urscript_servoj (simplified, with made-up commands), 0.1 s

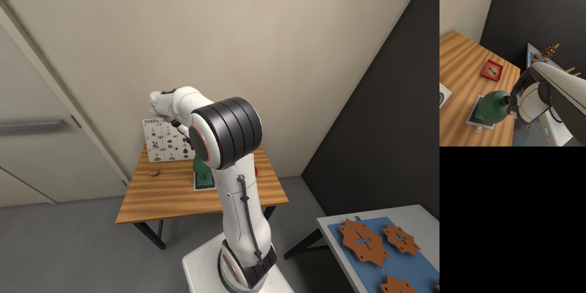R joints -6 14 98 -65 114 95, 522 -65 275, 0 1 -100, -53 -85 -1, 0, tips 24 57 152, 27 72 154, 10 62 92, -14 59 82, -31 58 74. Torso joints 485. Camera 12 116 797, 64 -36 -68, -49 -87 0
servoj([-0.1065, 0.2383, 1.7037, -1.1359, 1.9872, 1.6634])
rq_move(255)
set_thumb([0.024, 0.057, 0.152])
set_index([0.027, 0.072, 0.154])
set_middle([0.010, 0.062, 0.092])
set_ring([-0.014, 0.059, 0.082])
set_little([-0.031, 0.058, 0.074])
set_torso([0.485])

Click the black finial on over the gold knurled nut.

servoj([-0.1057, 0.2449, 1.7067, -1.1331, 1.9869, 1.6607])
set_thumb([0.027, 0.077, 0.143])
set_index([0.031, 0.054, 0.144])
set_middle([0.010, 0.063, 0.090])
set_ring([-0.014, 0.060, 0.080])
set_little([-0.030, 0.059, 0.073])
set_torso([0.484])
